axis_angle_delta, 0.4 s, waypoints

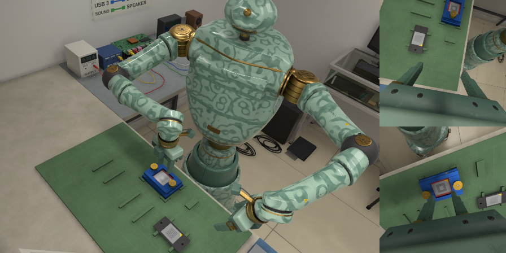R 438 -57 108, 1 0 -100, 33 94 1, 40. L 514 221 142, -12 -48 -87, -97 24 1, 93. Base. Camera 1040 259 935, -68 -28 -68, -49 86 13

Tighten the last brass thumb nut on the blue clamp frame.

right position: -3.1 -10.2 3.0; rotation: 0.00 0.04 1.00 22.2
left position: 0.0 0.0 0.0; rotation: 0.91 -0.42 -0.05 0.1
base: 0.0 0.0 0.0
